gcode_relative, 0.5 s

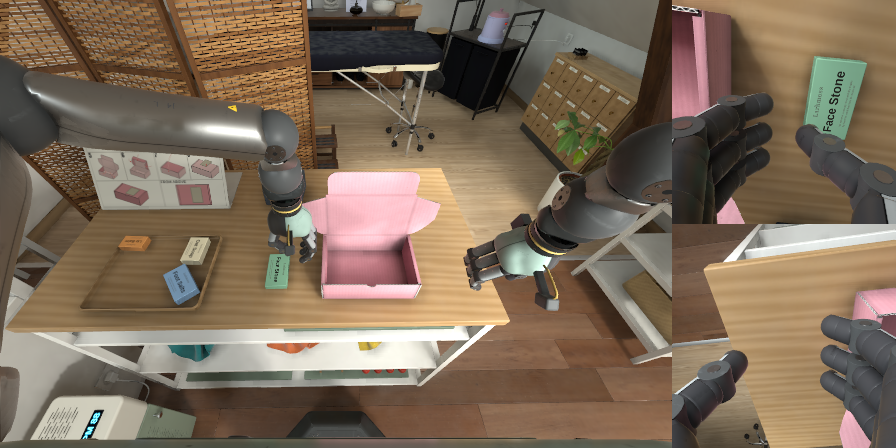R 401 -311 1033, 18 0 -98, 3 100 1, 53, tips 0 -36 145, 23 34 146, 0 34 146, -23 34 146. L 505 96 969, 0 1 -100, -5 100 1, 16, tips 0 18 145, 23 -17 147, 0 -16 147, -23 -17 147. Base. Head 0 49. Camera 133 -2 1490, 66 0 -75, 0 -100 0

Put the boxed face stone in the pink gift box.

T1 G91 G1 X0.0 Y0.0 Z0.0 A0.0 B0.0 C0.0 S52.5
T2 G91 G1 X2.1 Y23.7 Z-14.7 A0.1 B0.1 C-0.5 S59.7
T2 M100 (thumb) 0.0 17.8 0.2
T2 M100 (index) 0.0 -17.1 0.1
T2 M100 (middle) 0.0 -17.5 0.2
T2 M100 (ring) 0.0 -17.6 0.1
